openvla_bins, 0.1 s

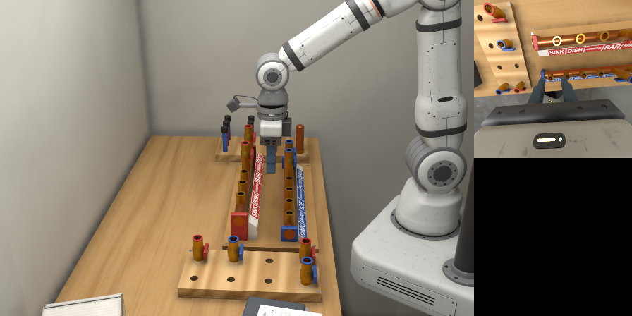R 80 14 1236, 2 90 44, 8 -44 89, 33. Base. Camera 749, -2 -90 -43

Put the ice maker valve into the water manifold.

133 140 115 127 128 128 76 128 128 128
